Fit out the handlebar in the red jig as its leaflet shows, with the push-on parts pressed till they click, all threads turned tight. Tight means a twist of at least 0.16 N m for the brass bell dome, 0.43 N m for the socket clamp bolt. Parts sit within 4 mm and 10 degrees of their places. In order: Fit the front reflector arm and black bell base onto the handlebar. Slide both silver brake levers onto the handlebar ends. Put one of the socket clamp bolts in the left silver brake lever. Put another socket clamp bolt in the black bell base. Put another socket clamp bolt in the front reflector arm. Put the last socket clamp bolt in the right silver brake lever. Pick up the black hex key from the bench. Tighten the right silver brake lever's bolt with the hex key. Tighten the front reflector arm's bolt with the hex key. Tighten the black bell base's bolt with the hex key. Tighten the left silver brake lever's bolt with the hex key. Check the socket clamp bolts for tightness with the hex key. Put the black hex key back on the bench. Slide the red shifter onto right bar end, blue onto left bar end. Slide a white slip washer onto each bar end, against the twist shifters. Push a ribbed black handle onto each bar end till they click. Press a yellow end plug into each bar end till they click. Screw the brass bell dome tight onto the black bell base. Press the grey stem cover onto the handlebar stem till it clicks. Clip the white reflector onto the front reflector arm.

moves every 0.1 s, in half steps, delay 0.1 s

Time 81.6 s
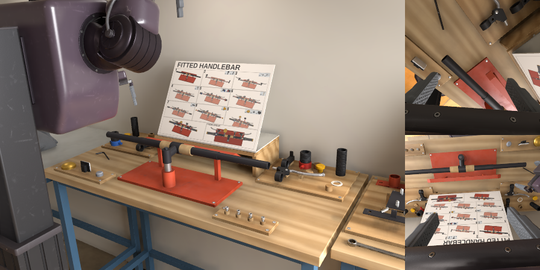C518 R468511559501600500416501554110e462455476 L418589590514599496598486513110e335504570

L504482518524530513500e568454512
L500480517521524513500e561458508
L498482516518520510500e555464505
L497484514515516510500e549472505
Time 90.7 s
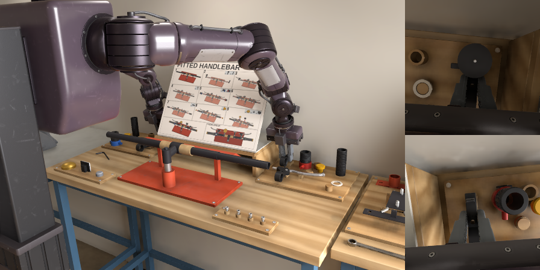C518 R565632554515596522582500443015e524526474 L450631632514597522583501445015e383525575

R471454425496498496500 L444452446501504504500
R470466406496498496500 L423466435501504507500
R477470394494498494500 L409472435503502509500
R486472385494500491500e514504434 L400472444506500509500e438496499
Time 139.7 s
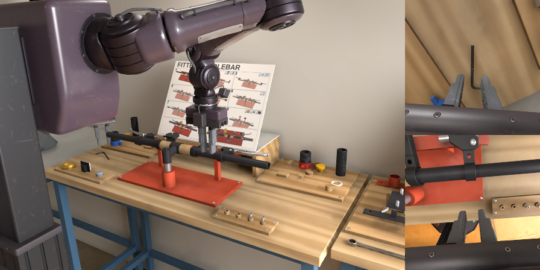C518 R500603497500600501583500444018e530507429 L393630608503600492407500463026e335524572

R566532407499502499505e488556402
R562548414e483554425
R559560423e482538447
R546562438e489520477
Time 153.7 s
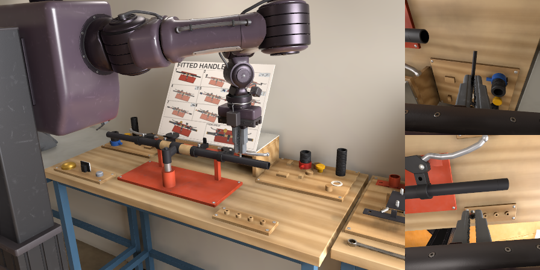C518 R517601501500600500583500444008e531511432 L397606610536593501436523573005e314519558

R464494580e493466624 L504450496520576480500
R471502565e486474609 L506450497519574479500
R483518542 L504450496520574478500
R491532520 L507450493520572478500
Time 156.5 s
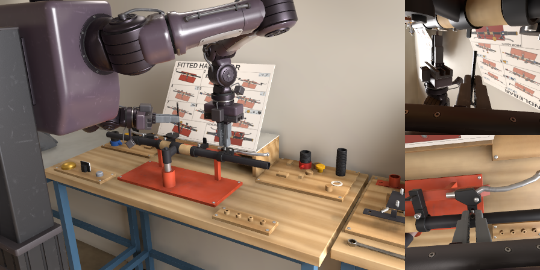C518 R509606521500600500583500444008e530507453 L474589544599509507493501600005e347546571

R499506496
R500510497
R499512499
R497510497
R499506496
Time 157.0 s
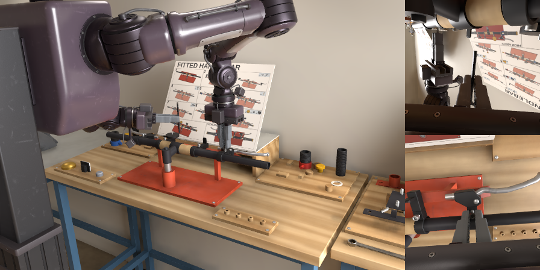C518 R510608521500600500583500444008e530508453 L474589544599509507493501600005e347546571

R499502496
hold
hold
R499504496
R497508497
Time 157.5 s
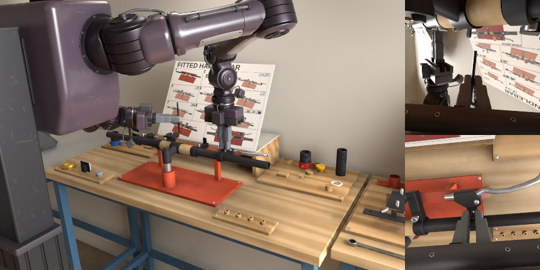C518 R510608521500600500583500444008e530508453 L474589544599509507493501600005e347546571

R497508497
R497508497500500500510
hold
hold
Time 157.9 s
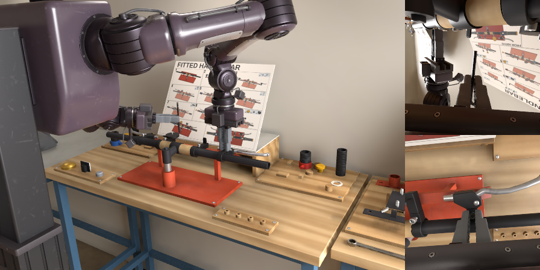C518 R510609521500600500583500444008e530509454 L474588544599509507493501600005e347546571

hold
hold
hold
hold
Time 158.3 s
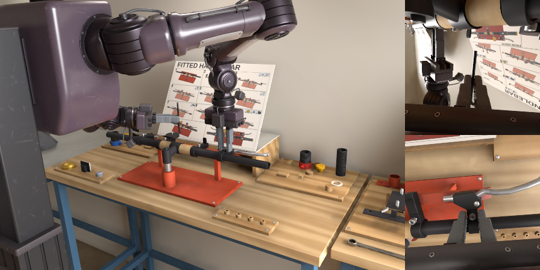C518 R509610521500600500583500444018e530509454 L474589544599509507493501600005e347546571

R499500496
R499496496
R499486496
R497470497500508500506
R497452497500520500500
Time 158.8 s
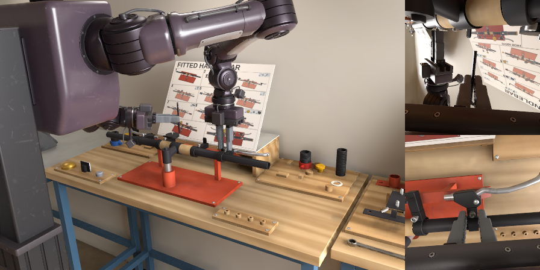C518 R510607521500600500582500443018e530509453 L474589544599509507493501600005e347546571

R497442497500540500500e493480515
R499440496500566500500e488466520
R496444496499582499500e487464524
R494450497500582500500e484464527
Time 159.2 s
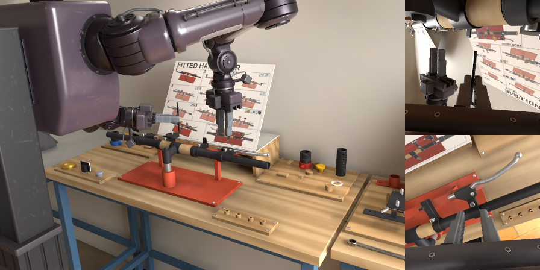C518 R510593521500600501548500412024e529501450 L474588544599509507493500600005e347546571

R484456504499576501500e484468535
R469458517499574501500e478466552
R450460529500580500500e471464568
R439456537500588500500e464460575
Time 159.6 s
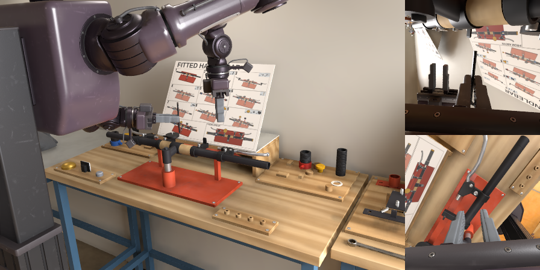C518 R504584525500600501491501400024e525493454 L474589544599509507493501600005e347546571

R433452540499592501500e457458579
R432452539499592501500e454462576
R432462539500590500500e452472574
R436478537500586500500e452482574
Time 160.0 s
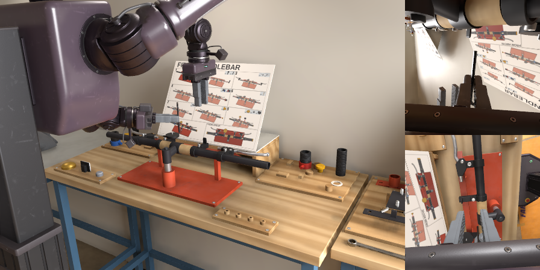C518 R491574533500600500436500423024e519485462 L474589544599509507493501600005e347546571

R440492536501578501500e455492572
R443500533501570501500e464506569
R452504525499560501500e471518565
R460506519500548500500e475520555
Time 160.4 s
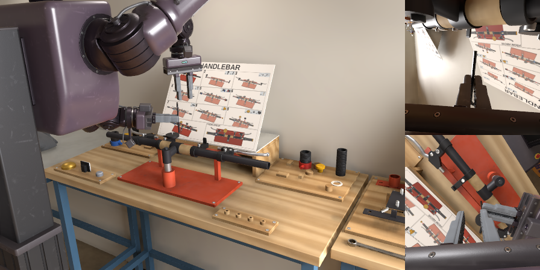C518 R478573543500600500403500475024e510482476 L474588544599509507493501600005e347546571

R472504514501534501500e478516544
R482502507501520501500e480508531
R489502500500510500500e483504525
R496502496500504500500
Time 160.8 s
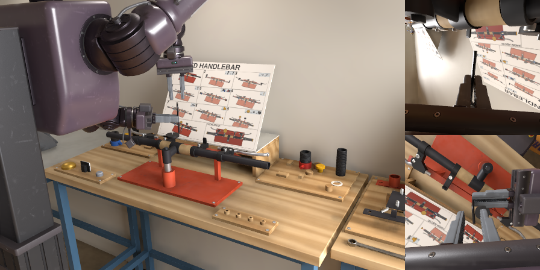C518 R474573546500600500400500492024e508482479 L474589544599509507493501600005e347546571

hold
hold
hold
hold
R497512494
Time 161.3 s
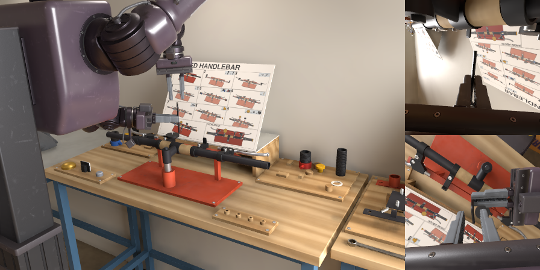C518 R474573546500600500400500493024e508482479 L474589544599509507493501600005e347546571

R497524494
R499538496
R499544496499500501500
R499536496
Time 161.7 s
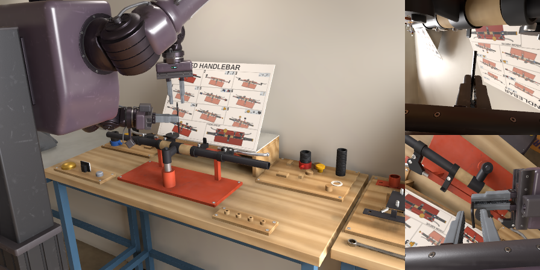C518 R474579546500600500400500493024e509486482 L474589544599509507493501600005e347546571

R497522494
R497510494
hold
hold
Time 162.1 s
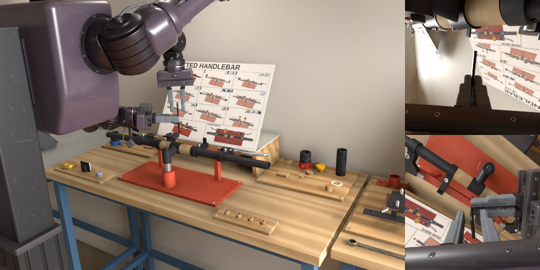C518 R474583546500600499400500493024e509487482 L474589544599509507493501600005e347546571

R499502496500500500476
hold
hold
hold
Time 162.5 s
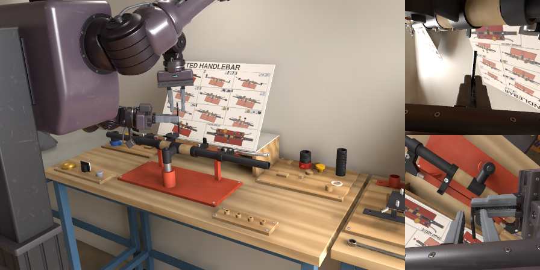C518 R474583546500600499400500493015e509487482 L474589544599509507493501600005e347546571

hold
hold
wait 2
L499502496501500499520
hold
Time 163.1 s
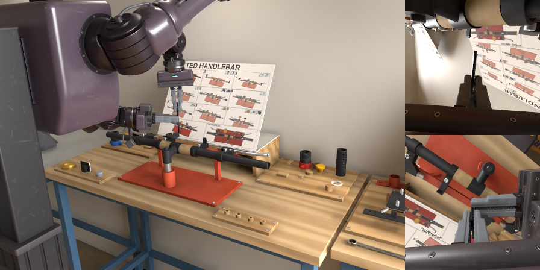C518 R474583546500600500400500493005e509487482 L474589544599509507493500600005e347546571

hold
R497500494
hold
hold
